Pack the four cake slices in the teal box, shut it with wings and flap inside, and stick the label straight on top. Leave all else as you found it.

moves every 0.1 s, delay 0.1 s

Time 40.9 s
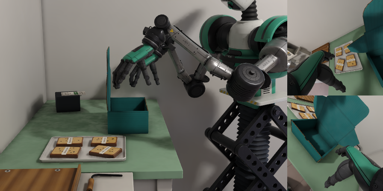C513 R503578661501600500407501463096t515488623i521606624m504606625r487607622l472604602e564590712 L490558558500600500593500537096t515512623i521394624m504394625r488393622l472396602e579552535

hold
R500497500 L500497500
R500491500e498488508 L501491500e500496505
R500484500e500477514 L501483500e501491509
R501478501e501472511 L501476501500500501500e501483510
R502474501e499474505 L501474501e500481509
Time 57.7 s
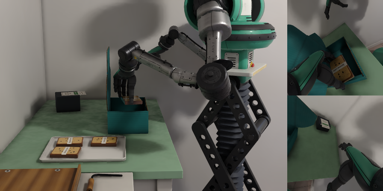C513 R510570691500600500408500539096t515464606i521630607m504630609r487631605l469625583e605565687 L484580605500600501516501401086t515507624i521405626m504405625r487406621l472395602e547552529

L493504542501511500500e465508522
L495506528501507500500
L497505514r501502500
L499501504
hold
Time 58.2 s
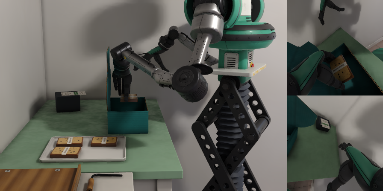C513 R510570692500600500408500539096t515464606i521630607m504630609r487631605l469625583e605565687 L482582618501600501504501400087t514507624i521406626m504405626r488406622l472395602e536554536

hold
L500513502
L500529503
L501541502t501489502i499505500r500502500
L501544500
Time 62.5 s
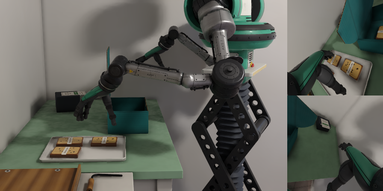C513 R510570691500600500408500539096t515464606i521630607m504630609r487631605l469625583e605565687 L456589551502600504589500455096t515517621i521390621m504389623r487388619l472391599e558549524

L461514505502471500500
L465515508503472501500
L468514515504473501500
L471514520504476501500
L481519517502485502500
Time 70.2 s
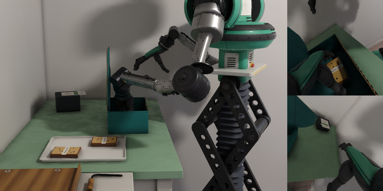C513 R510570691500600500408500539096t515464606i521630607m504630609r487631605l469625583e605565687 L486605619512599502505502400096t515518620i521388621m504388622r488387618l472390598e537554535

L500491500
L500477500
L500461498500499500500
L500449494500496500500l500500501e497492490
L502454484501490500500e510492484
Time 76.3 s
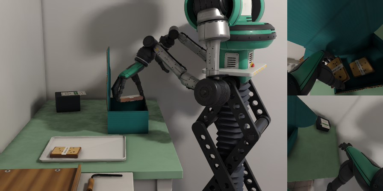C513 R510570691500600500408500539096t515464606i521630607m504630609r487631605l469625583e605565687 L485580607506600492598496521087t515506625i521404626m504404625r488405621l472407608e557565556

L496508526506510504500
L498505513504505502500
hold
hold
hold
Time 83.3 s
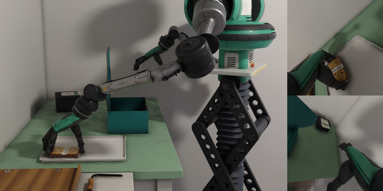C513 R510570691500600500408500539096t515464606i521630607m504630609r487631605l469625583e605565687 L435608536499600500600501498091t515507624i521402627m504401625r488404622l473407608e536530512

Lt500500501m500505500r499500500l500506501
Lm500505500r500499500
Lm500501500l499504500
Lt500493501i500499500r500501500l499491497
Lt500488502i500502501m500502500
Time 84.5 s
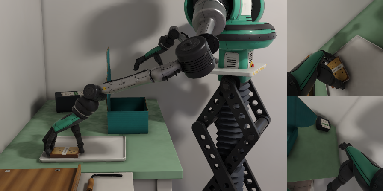C513 R510570691500600500408500539096t515464606i521630607m504630609r487631605l469625583e605565687 L435608536499600500600501498088t516506625i521402626m504404625r487405622l472405607e536530512

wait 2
L509487501500499499500
L520475504500497499500
L536475510500494498500
L550480515500491496500
L555483520499489494500
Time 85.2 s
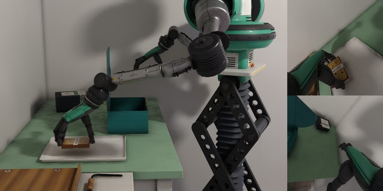C513 R510570691500600500408500539096t515464606i521630607m504630609r487631605l469625583e605565687 L450599540502600500600498507088t516506625i521402626m504404625r487405622l472405606e550529509

L555485524498488493500
L552485529497487491500e521504502
L548483534496487489500e505504502
L541480540496487488500t498489502m500505500r501503500e488507504
L534478546496488489500e471510507
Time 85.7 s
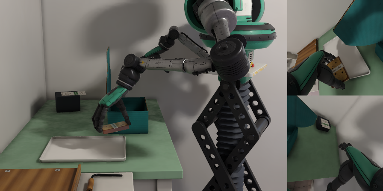C513 R510570691500600500408500539096t515464606i521630607m504630609r487631605l469625583e605565687 L478590556518598497594484531088t515506625i521402627m504404625r487405622l472405606e559532510

L527477552496491491500e457513511
L520478556497494493500
L512481559498500497500
L506485561500506501500
L501490563502511506500
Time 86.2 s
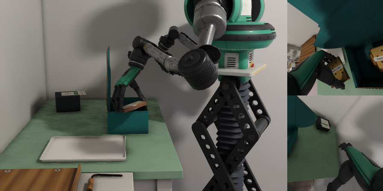C513 R510570691500600500408500539096t515464606i521630607m504630609r487631605l469625583e605565687 L488580582526596494590479539088t515506625i521402627m504404625r488405621l472405606e540540518

L497495564503514510500
L494500561505517513500
L492504557507518513500
L493507543506515511500
L495509528505511508500
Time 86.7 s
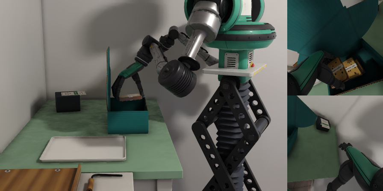C513 R510570692500600500408500539096t515464606i521630607m504630609r487631605l469625583e605565687 L484580614505600496599496512088t515506625i521402627m504404625r488405621l472405606e526550536

L497506514504506504500
L499502505t500489502i500499500
hold
hold
L499513500
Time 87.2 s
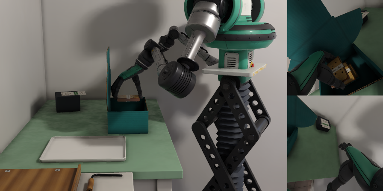C513 R510570691500600500408500539096t515464606i521630607m504630609r487631605l469625583e605565687 L483582620499600500600501504088t516505625i521401626m504404625r488404621l472405606e526551538

L499527500t499490501i500502500r500503501
L500531500
L501527499e504500498
L501521500
L500514500500500501500
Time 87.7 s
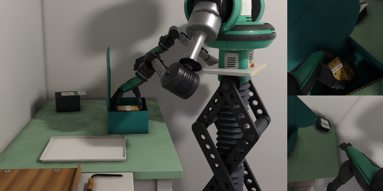C513 R510570691500600500408500539096t515464606i521630607m504630609r487631605l469625583e605565687 L483596619500600500600500504087t516505625i521402626m504404625r487404622l472405606e529552537

L500507500
L500502500
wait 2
Lt499495501m500503500r500501500
Lt500501500i500501500m500501500r500501500
Li500499500m500499500r500499500l500499500
Lt500501500i500498500m500498500r500498500l500498500
Lt500501500i500497500m500497500r500497500l500498499
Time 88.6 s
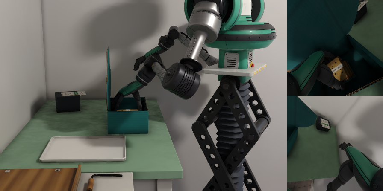C513 R510570691500600500408500539096t515464606i521630607m504630609r487631605l469625583e605565687 L483598620499600500600501504090t516507624i521401626m504403625r487403622l472404606e529552537

Lt500502500i500497499m500497500r500497500l500498499
Lt500506498i500493497m500491499r500491499l500494497
Li500494497r500491499
Li500493498l500492496
hold
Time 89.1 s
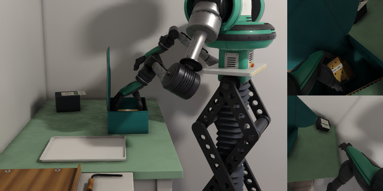C513 R510570691500600500408500539096t515464606i521630607m504630609r487631605l469625583e605565687 L483598620499600500600501504096t516513623i521397625m503393624r487393621l472396603e529552537

L500491500t499501500l500497498
L500476500l500499499
L504464499501497502500
L511457498504492504500
L518463496506487508500e505504502
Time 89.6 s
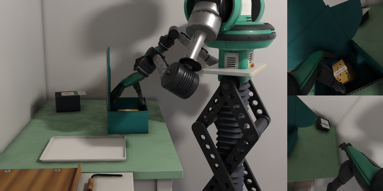C513 R510570691500600500408500539096t515464606i521630607m504630609r487631605l469625583e605565687 L485584619496600503599504510096t515514622i521394624m504393624r487392621l473397603e529552537

L524479495507482512500e513507503
L525489496507479514500
L523488497507479516500e527517515
L516480500505480517500e532521524
L506467504503482518500l499497498e531522534
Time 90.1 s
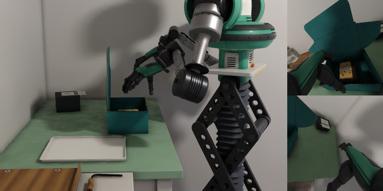C513 R510570691500600500408500539096t515464606i521630607m504630609r487631605l469625583e605565687 L495576617470595509588524542096t515514622i521394624m504393624r487392621l473397603e537556540

L494457508501487517500e526519540
L483451510499493514500e522516543
L476448510497498511500e519512545
L472448510497502509500e503506541
L469449510496505507500
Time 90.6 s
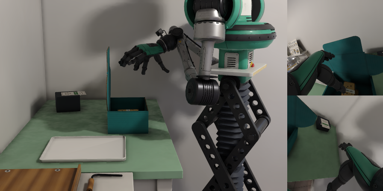C513 R510570691500600500408500539096t515464606i521630607m504630609r487631605l469625583e605565687 L487550621446584503572544555096t515514622i521394624m504393624r487392621l473398603e550566562

L466450510496507506500
L466462509495511502500
L467480508493516496500e468492505
L473502503492518491500e478494491
L482525496491518486500e496499481
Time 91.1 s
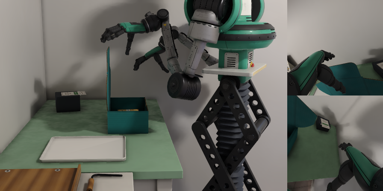C513 R510570692500600500408500539096t515464606i521630607m504630609r487631605l469625583e605565687 L469532626447584505580549534096t515514622i521394624m504393624r487392621l473398603e536564575

L486533491490518484500
L484524488490519484500
L483516489492516487500e497499495
L485514493494511492500e500500497
L491512496497507496500
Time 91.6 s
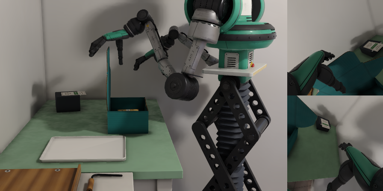C513 R510570691500600500408500539096t515464606i521630607m504630609r487631605l469625583e605565687 L461544621472596502596528499096t515514622i521394624m504393624r487392621l473398603e533563568

hold
L500501499
hold
hold
hold
L500500502 B500500501
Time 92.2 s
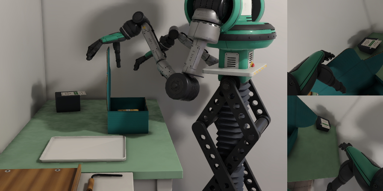C513 R510570691500600500408500539096t515464606i521630607m504630609r487631605l469625583e605565687 L460547620474597502596526495096t515514622i521394624m504393624r487392621l473398603e534563567

L499500504 B499500503
L499500505500501500500 B499500505
L500499506500502500500 B499500507
L499499508500502500500 B498500508
L498500510500502500500 B498500509
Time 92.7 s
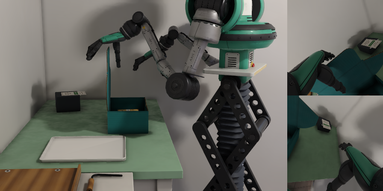C513 R509570690500600500407500538096t515464606i521630607m504630609r487631605l469625583e604565687 L460547621474597502596526495096t515514622i521394624m504393624r487392621l473398603e534563567

L499500511500502500500 B498500511
L499500512500503500500 B498500513
L498500513500503500500 B497500514
L498499515500503500500 B497500515
L498499516500503500500 B497500517
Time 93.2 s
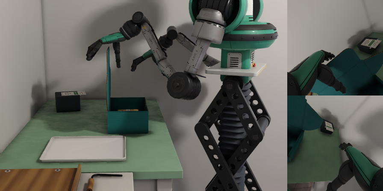C513 R507570685500600500405500533096t515464606i521630607m504630609r487631605l469625583e602565687 L460547621474597501596526494096t515514622i521394624m504393624r487392621l473398603e535562568

L498500517500504500500 B497500518
L497500518500504500500 B496500519
L497499519500504500500 B496500520
L497499520501504500500 B496500521
L497500521501504500500 B496500522
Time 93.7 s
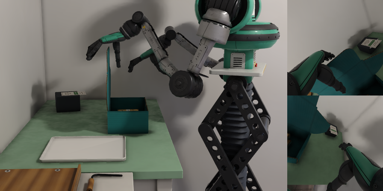C513 R504570678500600500403500526096t515464606i521630607m504630609r487631605l469625583e599565687 L460547621475597501597525495096t515514622i521394624m504393624r487392621l473398603e538561569

L497499522500505501500 B495500522
L497499522500505501500 B495500523
L497500522500505500500 B496500524
L497500522500505500500 B496500524
L496500523500504500500 B495501524
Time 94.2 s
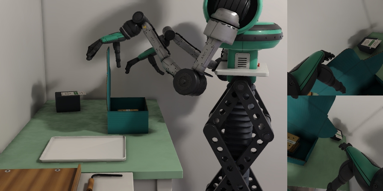C513 R501570670500600500401500517096t515464606i521630607m504630609r487631605l469625583e595565687 L460547620474597501597526494096t515514622i521394624m504393624r487392621l473398603e541559569

L497499524501505500500 B495501524
L497499523501505500500 B495500524
L497500523500505500500 B495500524
L497499524500505501500 B495500524
L497499523500505501500 B495500524
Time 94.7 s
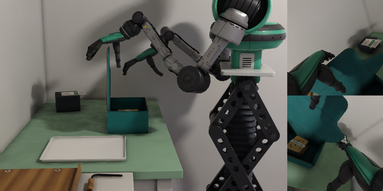C513 R500570661500600500400500509096t515464606i521630607m504630609r487631605l469625583e592565686 L460547620475597501597525494096t515514622i521394624m504393624r487392621l473398603e544557570

L497500522500505500500 B496500524
L497499521501504500500e493495507 B496500523
L497500521501504500500 B496500522
L497500521500504500500 B496500521
L497499520500504500500 B496500521
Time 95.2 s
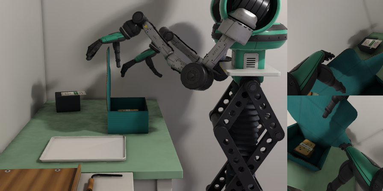C513 R498570652500600500400500500096t515464606i521630607m504630609r487631605l469625583e588565686 L460547620475597501597525495096t515514622i521394624m504393624r487392621l473398603e547554570

L497499519500504500500 B496500520
L498500518500504500500 B496500519
L498500516500504501500 B496500518
L498499515501504501500 B497500516
L498499515501503500500 B497500515
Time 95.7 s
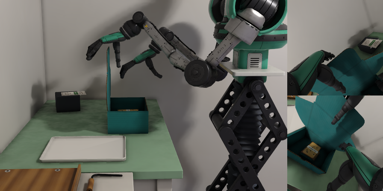C513 R498570645500600500400500493096t515464606i521630607m504630609r487631605l469625583e585565685 L460547620474597501596526495096t515514622i521394624m504393624r487392621l473398603e550552571

L498500514500502500500 B497500514
L498500512500502500500 B498500513
L498499510500502500500 B498500511
L498500508500502500500 B498500509
L499500507500502500500 B498500508
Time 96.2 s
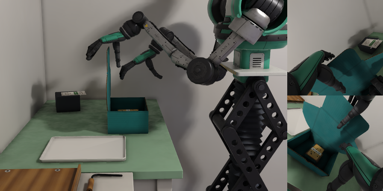C513 R498570640500600500401500488096t515464606i521630607m504630609r487631605l469625583e583565684 L460547620475597501597525495096t515514622i521394624m504393624r487392621l473398603e552550572

L500500506 B499500507
L500500504500501500500 B499500505
L499499503
hold
hold
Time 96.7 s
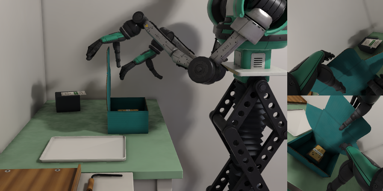C513 R498570639500600500401500486096t515464606i521630607m504630609r487631605l469625583e582565684 L460547620475597501597525495096t515514622i521394624m504393624r487392621l473398603e553549572

hold
R500498506499501499500t500504504i500496504m500495504r500495504l501497504 L503504500t500504498i500495497m500496498r500496498l500494496
R499495513497503499500t500510509i500490509m500490509r500489509l503492509 L505508499t500509495i500487493m500490495r500491495l500489493e502503492
R498493518495505499500t500511509i500488509m500488509r500488510l503491510 L504510499500500499500t504514492i500485491m500487492r500487491l499485489e500502489
R497491521494506498500t500510507i500487509m500488509r500488509l502490510 L503509500t502511493i500487492m501490493r500490493e499500490
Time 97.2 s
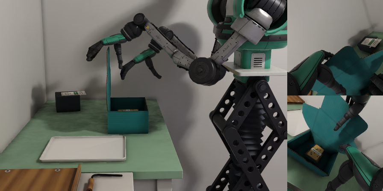C513 R498569643501600496400501490096t515472614i521621615m504621616r487622613l471618591e583565685 L461550620475597501597525495096t516522618i521386621m503384619r487384616l473389598e553550569

R496489525493507497500t500507504i500487508m500487508r500487508l500489509 L504508501t499506496i500491494r500494496e500501491
R495487527491508497500i500489507m500488507r500487506l500489508 L506507500i500493494l499497497e501502491
R494487526490509498500t500504502i500489506m500489504r500489504l500490507e496499507 L509507500m500499500e503504490
R493486524490509498500t500504503i500495503m500495502r500496502l500496503e494497512 L511507501501500501500e504504488
R492486521490509498500t500507504i500496501m500496500r500497501l500498502e493497507 L513509501500500502500i500501499e505504485
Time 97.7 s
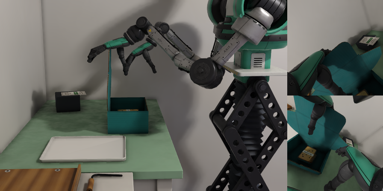C513 R495562656504598479400505505096t515481619i521605625m504604626r487605621l472603603e582564687 L465553620474597502597526495096t515528614i521377614m504378615r487378612l472384593e554551564

R491486518490509498500t500508504i500498501l500499501 L515509501500500502500e504503482
R491487514489509499500r500498500 L517512501500500503500e506504479
R489487512489509500500t500505502e493499501 L517515501500500505500e509506478
R488487511490509500500t500502501e491497508 L514520500501500508500e514509480
R486487509490509500500t500508502i500496501m500498500e490497504 L509525501501499510500e520512483
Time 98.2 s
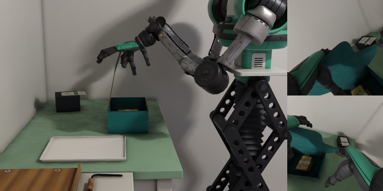C513 R491554663500591459402509520096t515490624i521602625m504602625r487603622l472601604e577563688 L474555621463593502593537495096t515528614i521379614m504378616r487378612l472384593e558553554

R485488506489509500500t500501500i501500500m500501500e491498496 L504528500501499512500l500498498
R484488503489509501500i500501500m500501500e492498498 L500524500502500515500
R484487500489509502500e493497503 L498519500502501517500
R485487499489508502500t500499500e493498500 L496516500501500518500
R485487497490508503500e494498500 L495513501501500519500
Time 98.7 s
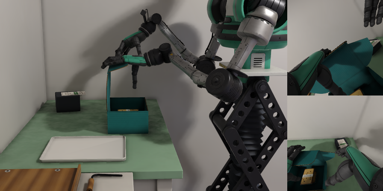C513 R483548664491582443406512533096t515491624i521602625m504602625r487603622l472601604e574562688 L474565621442581502581558496096t515528614i521379614m504378616r487378612l472383592e566557548

R485488494490509503500e496498501 L494512500502501520500
R484489493490509504500e496500497 L492511500502501519500
R483489492489508505500e497500497 L492509500501500517500
R483490489489508505500e498500499 L494507500501500513500
R483491487490508505500e499500494 L496504500501501508500
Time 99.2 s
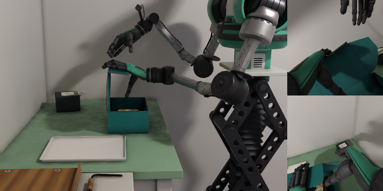C513 R474541660476568431411514544096t515491624i521602626m504602625r487603622l472601604e571561687 L470569621419558503558582497096t515528614i521379614m504378616r487378612l472383592e570559547

R484494486491509506500e501501493 L500500500501500498500
R484495485491509506500e503502496 L504495499500500489500
R486500484491507506500e504502500 L507491499500500482500
R488503484492506506500e506502500 L507488499499500477500
R491507486494505505500e507503496 L506485500499500474500
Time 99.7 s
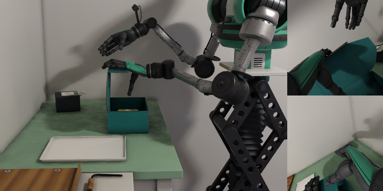C513 R464538652459553425417513555096t515491624i521602626m504602625r487603622l472601604e571562686 L472567621429570503570571497096t515528614i521379614m504378616r487378612l472383592e571560548

R493507488496504504500e506502498 L504483499499500474500
R495508491497503502500e505501502 L501482499499501477500
R497507495498502502500e504500504 L498482500499501481500e474486509
R499505497e503500502 L498488501500501489500e481489503
hold
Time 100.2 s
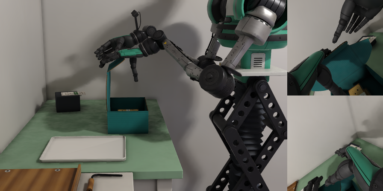C513 R461542647452545425420512559096t515491624i521602626m504602625r487603622l472601604e574562686 L474559621464593502593536495096t515528614i521379614m504378616r487378612l472383592e559554553

hold
hold
hold
L499485495504496497500t500497501i500502502m500503502r500503502l500503503e489492496
L498470490508492494500t500492504i500507506m500509506r500509506l500509507e478483492
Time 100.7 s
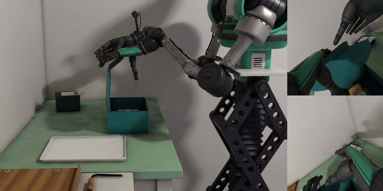C513 R461542647452545425420512559096t515491624i521602626m504602625r487603622l472601604e574562686 L474559621465594503594535496096t515528614i521379614m504378616r487378612l472383592e559554553

L497462484513489492500t500488507i500512508m500512508r500512508l500512509e474477488
L497462479517486490500i500514508m500512507r500512507l500511508e480481489
L497467476520485491500t500493504i500513506m500512504r500511504l500505503e490489492
L497475476521485493500t500496502i500506503m500505502r500505502l500503502e498497494
L496484475521485495500t500493503i500504502m500504501r500504501l500502501e506504495
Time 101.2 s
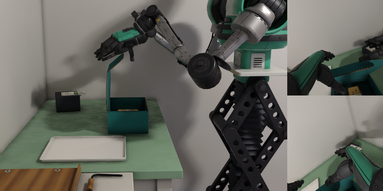C513 R461542647452545425420512559096t515491624i521602626m504602625r487603622l472601604e574563686 L473540611476594524595517527096t515515622i521395624m504395625r487395621l472397603e549546548

L495490475522485496500t500495502r500502500e512510496
L494496475523486499500
L494500475523486501500i500502501
L493505475523486504500t500491502i500505501m500503500l500498499
L492508476522487506500t500497501i500501501m499500500
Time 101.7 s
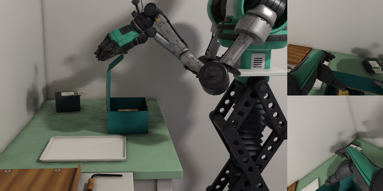C513 R461542647452545425420512559096t515491624i521602626m504602625r487603622l472601604e574563686 L470536599468577555584496554096t515510624i521398626m504397626r487397621l472400605e557551545

L491511477521488508500t500501500i500497499
L491513478520489510500m500499500
L493513483515491510500
L496510488509494507500
L498505494505497504500
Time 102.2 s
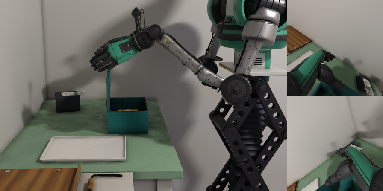C513 R461542647452545425420512559096t515491624i521602626m504602625r487603622l472601604e574563686 L464541588446549569574488566096t515509624i521398625m504398626r487397621l472398604e575561545

L499502499
hold
hold
R511508500501496501500 L509509502499504501500
R521518500502491502500 L518518503498509503500e522501480
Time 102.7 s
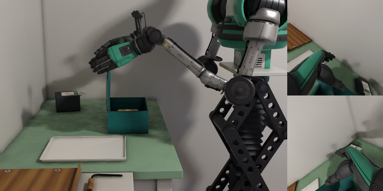C513 R462543647453546424419511557096t515491624i521602626m504602625r487603622l472601604e576563687 L465543588445545570575488566096t515509624i521398625m504398626r487397621l472398604e580562544

R522523500501490503500 L520522503498510503500e525499477
R518524499500492502500 L517524503499508502500
R510526500498497499500 L509526501502504500500
R502527501495502497500 L502527499506499498500t498499500
R497524502493507497500 L498523497507492497500t497499500
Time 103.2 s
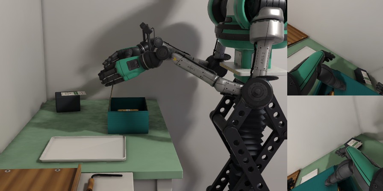C513 R470554646460544419413510549096t516490624i521602626m504602625r487603622l473601604e587563693 L473555589452543576582490557096t517510624i521398625m504398626r487397621l473398604e589562537

R497521503493512496500 L498521497507487496500
R500515503495517496500t499505501m500499500e514507474 L500515497505483496500t498498501i500501501e512508527
R504508503498520495500t499510502i500498500m500498500r500495500l499499501e514505478 L504509497502480495500t499493502i500505501m500501500r500506500e509505521
R508504503499522494500e512504476 L508504498501478494500e506504521
R510502503499523493500t499509502i500498500m500497500r500495500e509503475 L511502498502476493500t499493502m500502500r500505500e502503521
